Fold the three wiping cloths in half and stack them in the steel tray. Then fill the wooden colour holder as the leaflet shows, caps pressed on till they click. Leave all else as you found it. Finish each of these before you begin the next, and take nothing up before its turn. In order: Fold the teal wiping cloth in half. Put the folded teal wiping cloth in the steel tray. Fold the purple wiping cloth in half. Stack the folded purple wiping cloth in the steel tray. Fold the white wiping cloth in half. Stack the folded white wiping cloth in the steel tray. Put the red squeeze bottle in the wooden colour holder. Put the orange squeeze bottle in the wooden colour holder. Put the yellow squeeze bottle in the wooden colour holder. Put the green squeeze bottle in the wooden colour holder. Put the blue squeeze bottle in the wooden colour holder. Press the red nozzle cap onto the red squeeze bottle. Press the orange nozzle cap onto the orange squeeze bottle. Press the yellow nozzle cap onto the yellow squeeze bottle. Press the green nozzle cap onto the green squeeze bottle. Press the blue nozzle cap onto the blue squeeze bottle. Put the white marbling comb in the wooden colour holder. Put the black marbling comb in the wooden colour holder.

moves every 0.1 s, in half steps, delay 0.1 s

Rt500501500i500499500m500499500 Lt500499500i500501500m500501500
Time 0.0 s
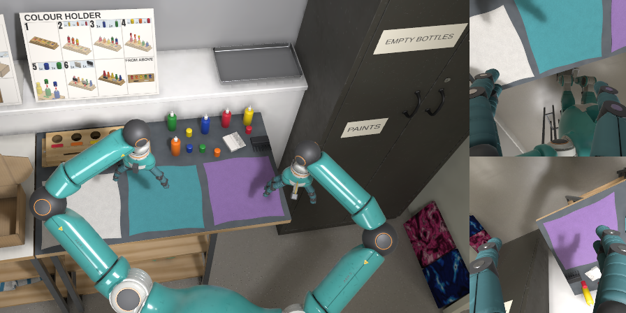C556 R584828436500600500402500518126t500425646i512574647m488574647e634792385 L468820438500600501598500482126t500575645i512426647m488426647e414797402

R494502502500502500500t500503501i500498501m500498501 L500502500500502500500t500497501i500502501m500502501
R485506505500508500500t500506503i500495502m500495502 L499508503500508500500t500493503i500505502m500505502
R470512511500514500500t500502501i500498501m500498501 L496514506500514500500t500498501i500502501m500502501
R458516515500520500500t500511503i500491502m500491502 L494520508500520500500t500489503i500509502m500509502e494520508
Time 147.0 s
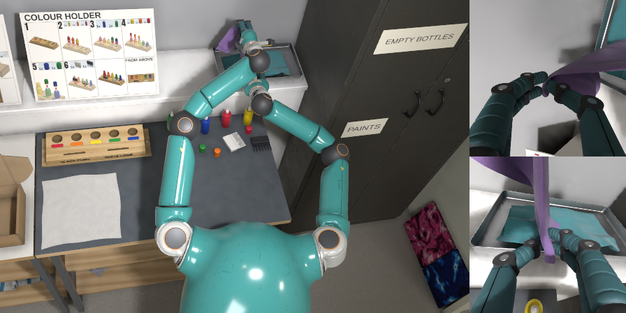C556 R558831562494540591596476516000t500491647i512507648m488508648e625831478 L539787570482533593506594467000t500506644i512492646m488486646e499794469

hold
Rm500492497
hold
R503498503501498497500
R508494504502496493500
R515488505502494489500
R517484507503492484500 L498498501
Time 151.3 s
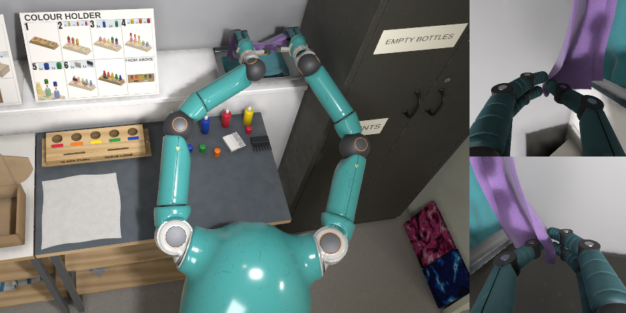C556 R588799583486534593495406534000t500492647i512507648m488508648e633809471 L538799573482534592507594466000t500506644i512492646m488486646e495798472

hold
hold
hold
hold
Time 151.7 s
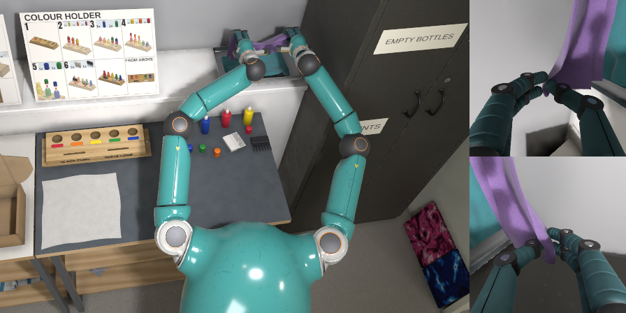C556 R588799583486534593495406534000t500492647i512507648m488508648e633809471 L538799573482534592507594466000t500506644i512492646m488486646e495798472

hold
hold
R499500503 L499502504
R498502507502500499500 L499504509503500501500
R496504514504500501500 L498506511504500501500
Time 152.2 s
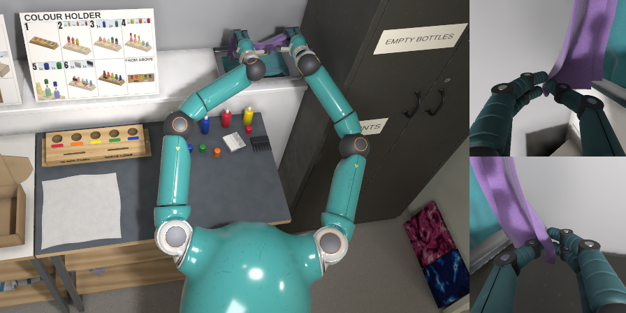C556 R588799583487534593495406534000t500492647i512507648m488508648e633809471 L538799573482534592507594466000t500506644i512492646m488486646e495799472

R498508518505500502500 L497506516504500501500
R497508520507500502500 L496506518507500502500
R497508520508500499500 L495508521507500502500
R495510523508500499500 L495510523507500502500
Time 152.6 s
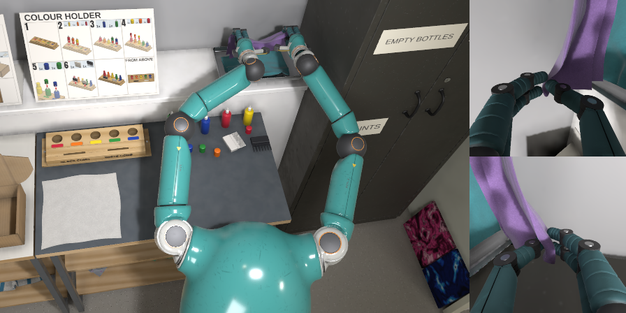C556 R587800586486530594496405530000t500492647i512507648m488508648e631810472 L538800576482530594506595470000t500506644i512492646m488486646e495800473

R496510525507500502500 L495510523509500501500
R496508525508500504500 L497508522509500501500
R495506523509500501500 L497508522507500502500
R497508522509500501500 L497510522507500502500
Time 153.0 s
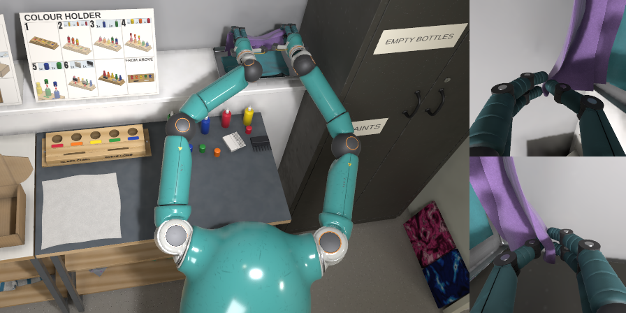C556 R586802592486525596497403524000t500492647i512507648m488508648e628813474 L536802581481525595505597476000t500506644i512492646m488486646e496803474

R495510523507500502500 L495508523509500501500
R496508525507500502500 L495508523509500501500
R495508523509500501500 L495508523507500502500
R498508524509500501500 L495508523507500502500
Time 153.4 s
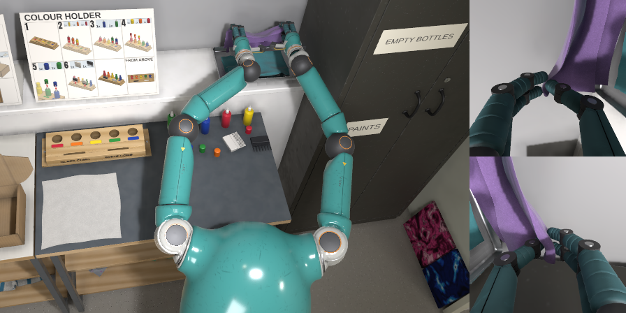C556 R585804597486519597497402519000t500492647i512507648m488508648e623816475 L535804586481519596504598482000t500506644i512492646m488486646e498806475

R497508522507500502500 L497510520507500502500
R496512518506500500500 L497512516506500500500
R498516513 L498514513
R498520507500500500500 L498518507
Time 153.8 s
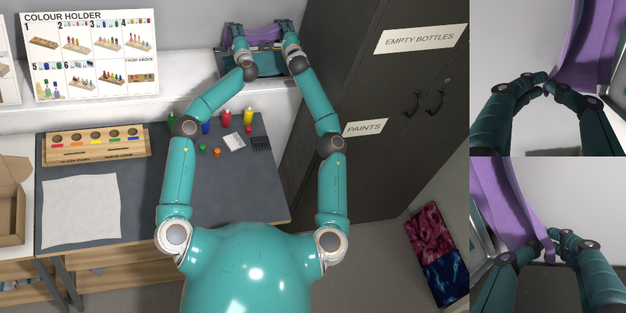C556 R584806601485513598498401513000t500492647i512507648m488508648e618818477 L534806591480514597503599486000t500506644i512492646m488486646e501809476

R501520502498502501500 L500522500498500501500
R501522496496500499500 L499522496496500499500
R502522493491500499500 L500522494493500498500
R505520490489500500500 L503520490489500498500
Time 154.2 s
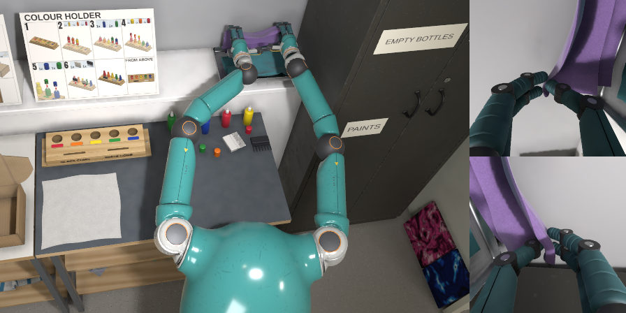C556 R584811602486515598498401515000t500492647i512507648m488508648e618820477 L534811591480515597503599485000t500506644i512492646m488486646e500811477

R501518485487500498500 L504518486487500498500
R503516484486500496500 L503516484487500498500
R502514482486500496500 L502516482484500497500
R504516482485500499500e517490494 L502516482484500497500
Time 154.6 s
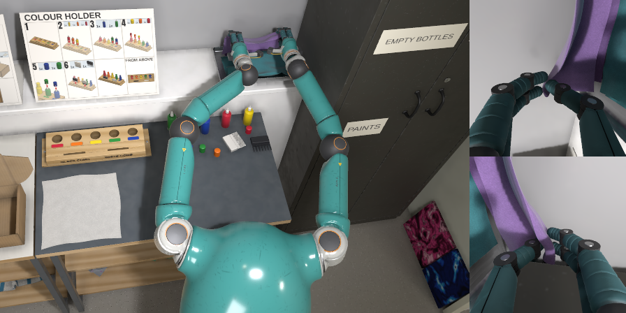C556 R585815599486524596496403524000t500492647i512507648m488508648e621820477 L535815589481524595505597476000t500506644i512492646m488486646e499810477

R505516483485500499500e511490496 L502516482486500496500
R504514486487500498500e506490498 L503514484487500498500
R500514487489498498500 L504512488489500498500
R502510489490500497500 L503510490491500499500
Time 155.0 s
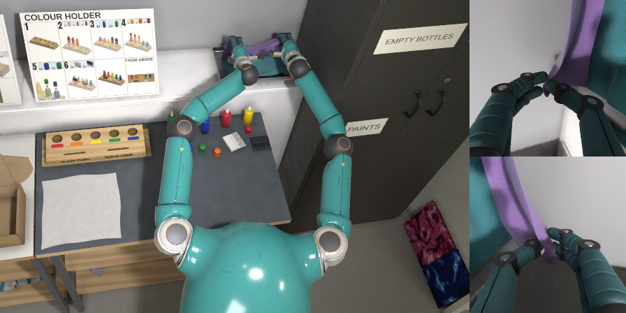C556 R585819595487534593495406534000t500492647i512507648m488508648e624818476 L536819585482535592507594466000t500506644i512492646m488486646e497809477

R502506493493500498500 L502506493494500500500
hold
L500500500
hold
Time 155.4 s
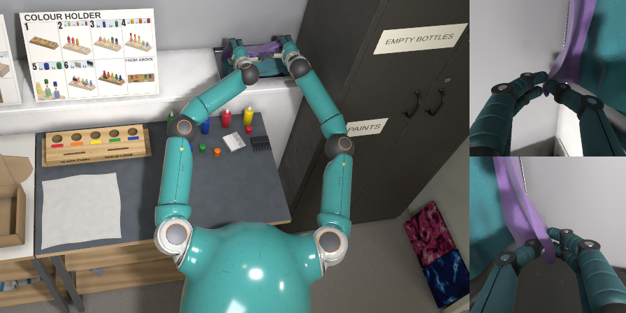C556 R586820594487539591494408539000t500492647i512507648m488508648e624818476 L536820583482539590507592461000t500506644i512492646m488486646e497809477

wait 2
R501500497 L501500496499500498500
R502500493498500501500 L502500493497500499500
R503500490496500499500 L500500489496500499500
R504500486496500499500 L501500485496500499500
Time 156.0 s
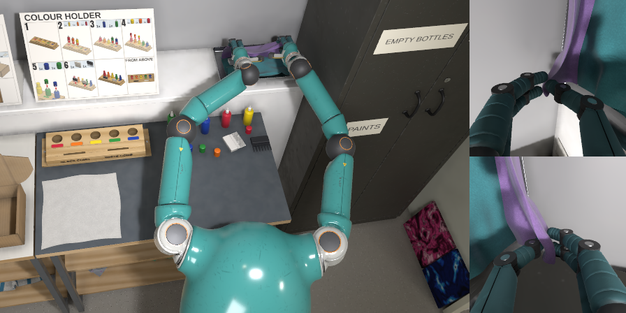C556 R586821593487540591494408540000t500492647i512507648m488508648e625817475 L536820582482540590508591460000t500506644i512492646m488486646e497809476

R503500484496500499500 L502500482496500499500
R504502482494500500500 L504500482494500500500
R502500482493500498500 L503502480493498498500
R502502482493500498500 L503502480493498498500
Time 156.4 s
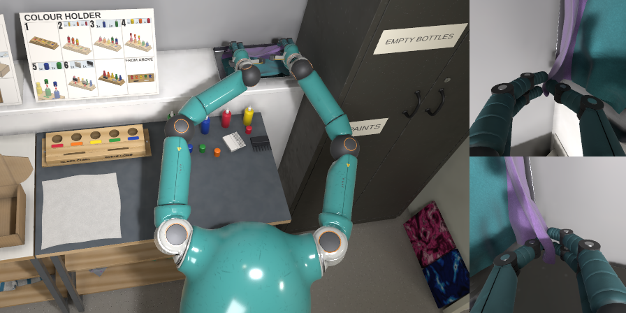C556 R587821589487544589494410543000t500492647i512507648m488508648e628817475 L537820578482544588508590457000t500506644i512492646m488486646e495807476

R503504484491500499500 L504504482491500499500
R505506483489500500500 L503506484491500499500
R503508484489500498500 L503510484489500498500
R504512486489500498500 L503512484487500498500
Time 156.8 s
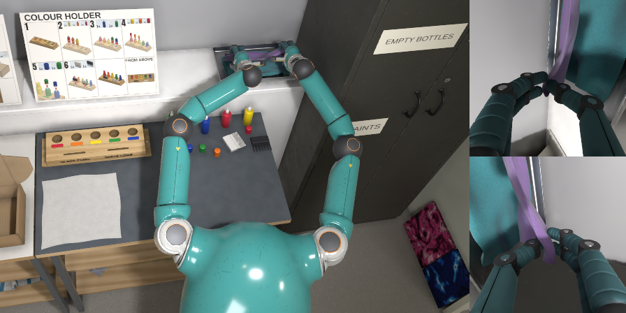C556 R588822585487550586493413549000t500492647i512507648m488508648e630816474 L538822574483550585510587451000t500506644i512492646m488486646e494806476

R502514487487500498500 L501512485487500498500
R502514487487500498500 L504514486488500496500
R502514487487500498500 L502514487488500496500
R502514489487500498500 L502516489487500498500
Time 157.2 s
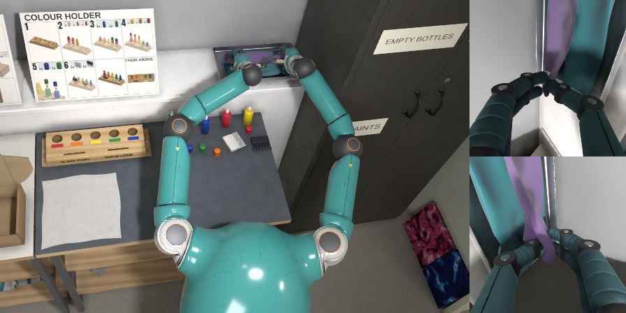C556 R588825582488558581492419557000t500492647i512507648m488508648e630815474 L539825571484558580512581443000t500506644i512492646m488486646e494806475

R502516489489500498500 L502516489487500498500
R502516489489500498500 L502518489489500498500
R503518490489500498500 L501516491489500500500
R501516491489500500500 L501518491489500500500
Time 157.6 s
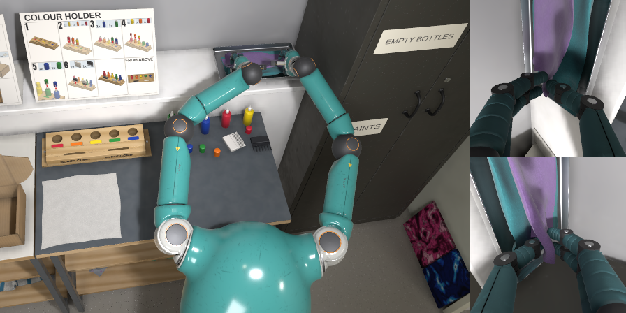C556 R589829580489565575490424565000t500492647i512507648m488508648e629815474 L539829568485565574513576436000t500506644i512492646m488486646e495807476

R503516490491500499500 L503516490490500497500
R502514493491500499500 L502514493492500496500
R502510495493500498500 L501510496494500500500
R499506496 L499508496496500499500
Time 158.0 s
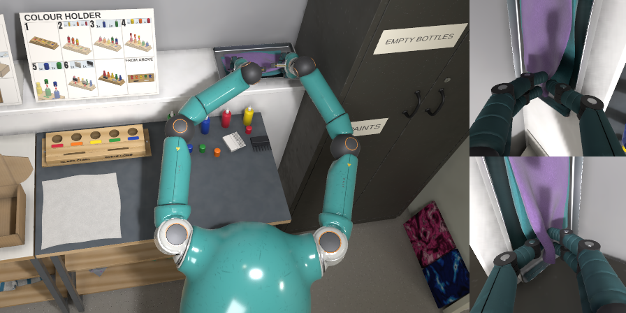C556 R589832578490570570490429570000t500492647i512507648m488508648e628815474 L539832566486570570514571431000t500506644i512492646m488486646e495807476

R499504498
R502502499498500501500
hold
hold
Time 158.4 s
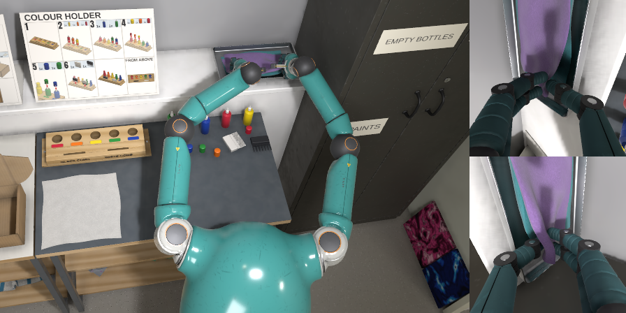C556 R589833577490571569490430571000t500492647i512507648m488508648e628815474 L539833566487571569514570430000t500506644i512492646m488486646e495808476

R499498503t500510496i500491497 L501498502
R498496505t500504497i500497498m500498498 L501496502t500502500i500499499m500499500
R498494505t500493498i500508498m500508499 L501496502t500509501i500493500m500497500
R499494504t500485498i500515498m500514499 L499496504t500514502i500489501m500496501
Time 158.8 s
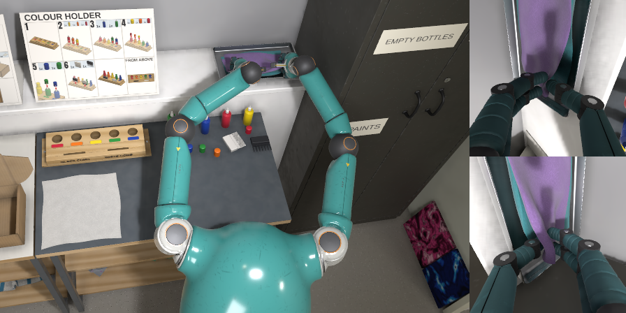C556 R589832578489571569490430571000t500491647i512508648m488508647e627815474 L539832566487571569514570430001t500507644i512492646m488485646e496808476

R501494504t500484499i500516499m500515499 L499496504i500490501m500496501
R499496504t500490500i500511500m500510500 L499496504
R499496504i500505500m500504500 L499496504
R498496505i500501500 L499496503
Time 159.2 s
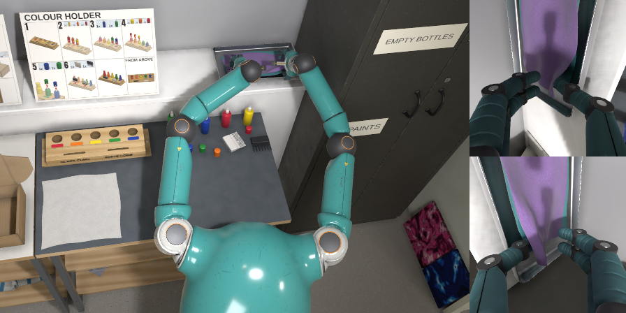C556 R589831579489571569490430571029t500476645i512523646m488522646e625814475 L539831567486572569514570430021t500519646i512481647m488481647e497807476

hold
hold
hold
R503500501
hold
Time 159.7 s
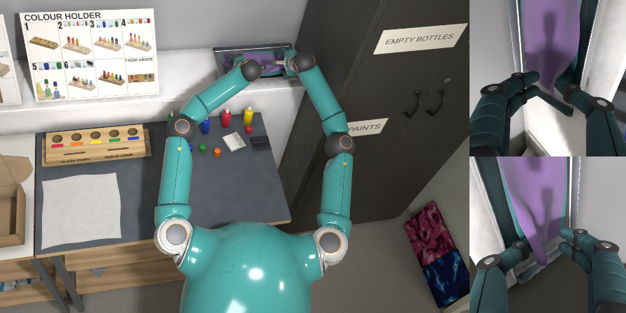C556 R589831579489571569490430571030t500476645i512523646m488523646e623814475 L539831567487571569514570430022t500520646i512481647m488481647e497807476

hold
hold
R500498494 L501500496
R502498487 L501498491
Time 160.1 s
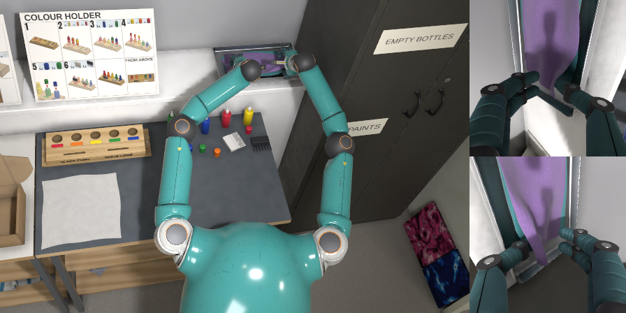C556 R589831579489571569490430571030t500476645i512523647m488523646e623814475 L539831567487571569514570430022t500520646i512481647m488481647e497807476

R503496480 L501496485
R503494473500498500500 L503496478
R503492467e540490488 L503494473
R504492463 L502494470498500501500
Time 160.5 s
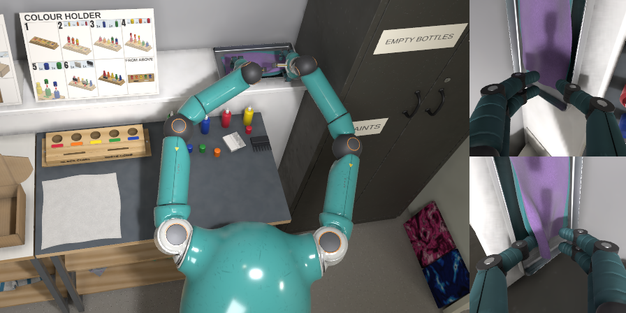C556 R589830575489571569489430570030t500476645i512523646m488523646e629814474 L540830563487571569514570430022t500520646i512481647m488481647e494806476

R501490461497498499500 L500492468
R496492463 L498490469496500499500
R492488465496498499500 L493486468
R488488466493498498500t500501500 L491486467493500498500t500501500
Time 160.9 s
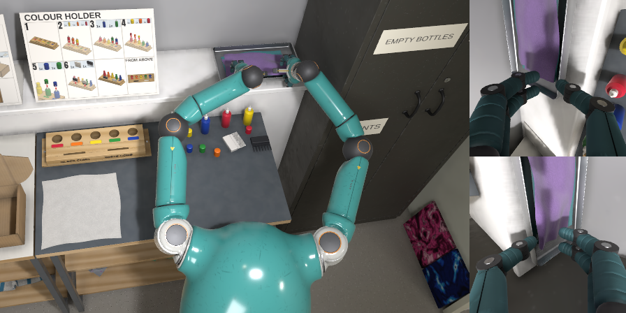C556 R589828566489572569488431571030t500476645i512523646m488523646e637812471 L539828557487573567514569429022t500520646i512481647m488481647e490804475

R486486467491498499500 L490486465491500499500
R488486466491498499500 L490486465493500498500
R488486466493498498500 L491484467493498498500
R486488467493498498500 L489484468491498499500i500499500m500499500
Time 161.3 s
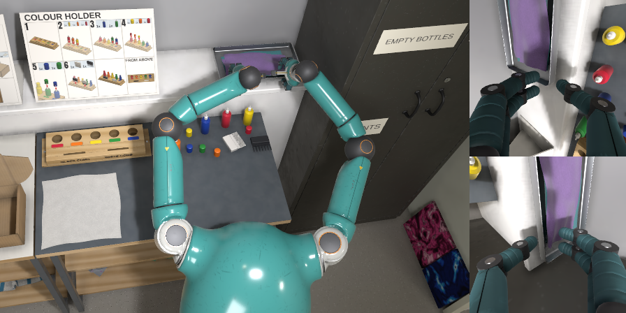C556 R586825559489576564486435575029t500477645i512523646m488523646e638810470 L537825549487576564515565426022t500521646i512481647m488481647e486802473

R486488465493498498500i500499500 L489486468493500498500
R488486466493498498500 L489486468494500500500
R489488470494498500500 L489486470494500500500
R491492474494498500500 L493488473493500498500
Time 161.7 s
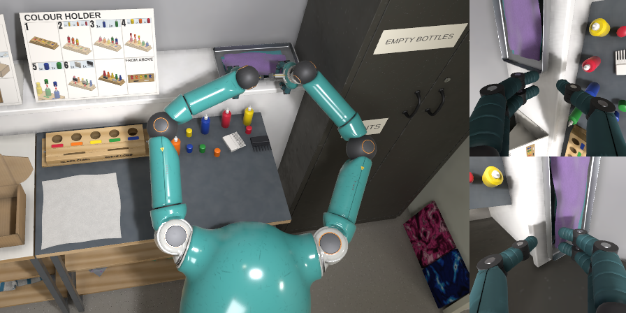C556 R583822551489579560485439577029t500477645i512522646m488523646e638807469 L535822542488579560515561422023t500521646i512480647m488480647e483799471

R491494480 L493492481
R493494487497500499500 L496496489
R498496494e499490496 L498498494498500501500
hold
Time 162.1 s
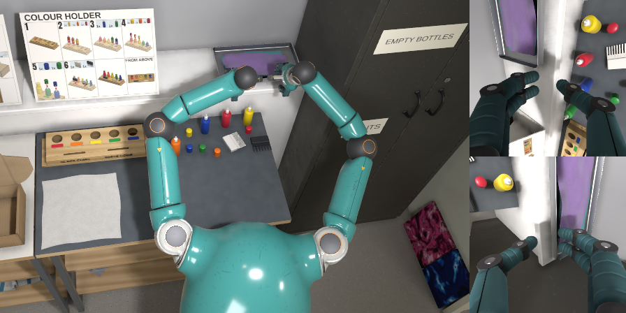C556 R582820547489581558484441579029t500477645i512522646m488523646e638806468 L534820538488581558516559421023t500521646i512480647m488480647e480798470

R500500500 L500500500
hold
R499502498t500499500i500501500 L499500498t500504500i500497500m500497500
R494502489497500499500 L494502489497500499500
R490504478494500500500 L486504479496500499500m500497500
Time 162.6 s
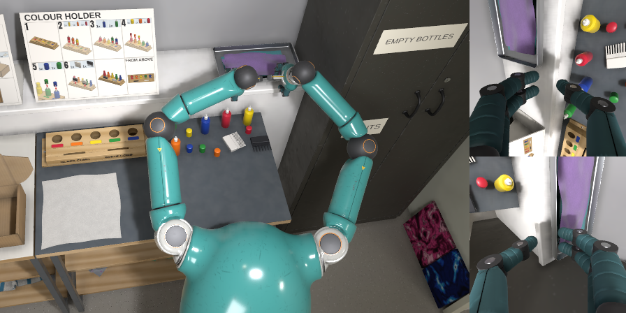C556 R582820547489581558484441579029t500477645i512522646m488523646e638805468 L534820537488581557516559421025t500521646i512480647m488480647e480798470

R479506465491500499500 L477506466491500499500
R475508454489500498500t500499500i500501500m500501500 L473508454487500498500i500499500m500498500
R469508443486500496500 L468508444484500497500i500499500m500499500
R465510436483500495500t500499500 L462510435483500495500i500499500m500499500
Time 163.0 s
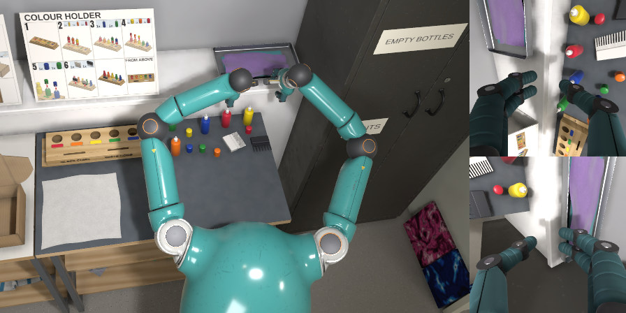C556 R578822540489584553484446583030t500476645i512523647m488523646e637804468 L530822530489584552516554417030t500525646i512477647m488477647e474798469

R462512433482500496500m500501500 L461510431482500496500
R464512432482500498500t500499500i500501500e485486499 L462510433482500498500t500501500i500499500
R464512432482500498500 L462512435482500498500
R464512434482500496500t500499500m500501500 L460512435482498498500i500499500m500499500e453500474
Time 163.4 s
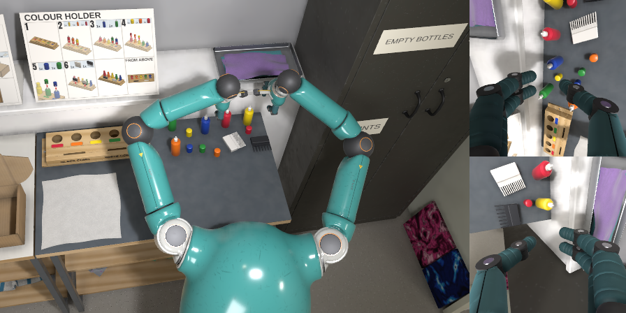C556 R570824525492590542482457589032t500475645i512524647m488524646e634802468 L522824515492590542517543411032t500525646i512476647m488476647e464799465

R460516435483500495500 L459514436482498498500e453496470
R459520438484500497500t500499500i500501500m500501500 L458518441482500498500t500501500i500499500m500499500
R457524445484500497500 L456524446484500497500
R454528448484500497500t500499500i500501500m500501500 L454528448484500497500i500499500m500499500
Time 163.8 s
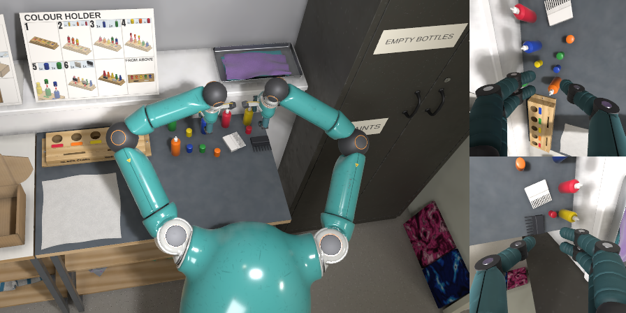C556 R561828510494595531482469593034t500474645i512525647m488525647e629801469 L513827501493595531518531407033t500526646i512475647m488475647e453799459

R451532451487500498500 L452530453484500497500
R451534456487500498500t500499500i500501500m500501500 L451534456486500496500t500501500i500499500m500499500
R450540460487500498500 L448538461488500496500
R447542463489500498500t500499500i500501500m500501500 L445542464489500498500t500502500i500499500m500499500
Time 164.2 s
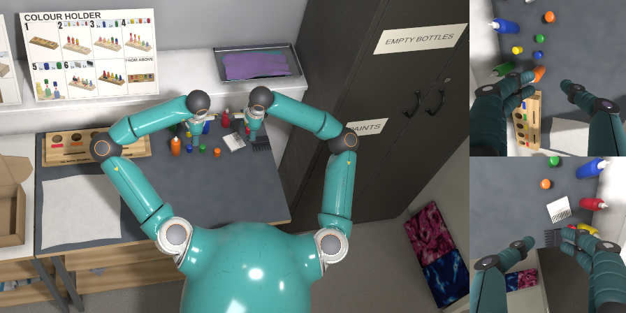C556 R551835499496598521481479596036t500473645i512526647m488526647e621803471 L502834490496598520519521404035t500526646i512474647m488474647e442804451

R445544464489500498500m500501500e454512508 L443544465487500498500
R445544464489500498500t500499500i500501500m500501500e453512506 L445542464487500498500i500499500m500499500
R447544463489500498500i500501500m500501500e453516506 L446542466489500498500m500499500
R448544465489500500500t500499500i500501500m500501500 L446544466489500498500i500499500m500499500
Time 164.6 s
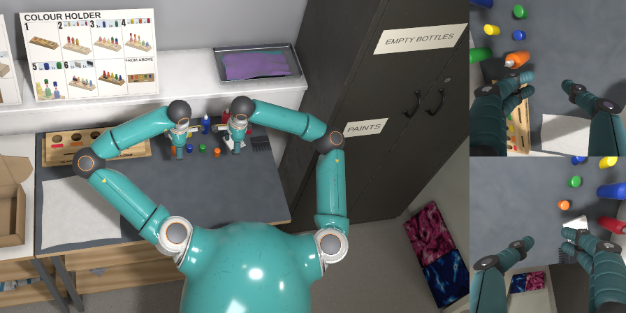C556 R539844491498599512481488597037t500472645i512526647m488526647e611806473 L490844481498599512519512403037t500528646i512474647m488474647e431809441

R451540468491500499500i500501500m500501500 L451540468490500497500m500499500
R458534472491500499500 L458534472491500499500
R469524479493500498500 L469524479494500500500
R481518488496500499500 L479516488496500499500
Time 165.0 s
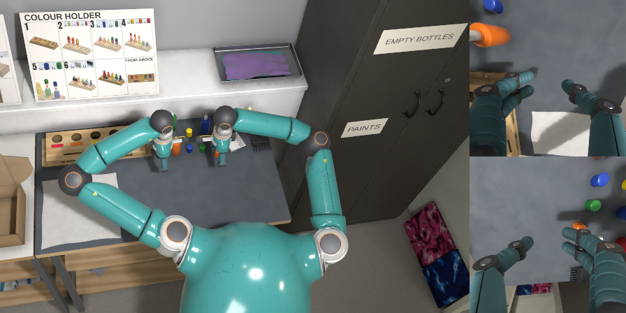C556 R528853484499600505481495598039t500471646i512527647m488527647e601810474 L480853474499600504519504402038t500528646i512473647m488473647e423813429

R489510493 L489508493
hold
L500500500
hold
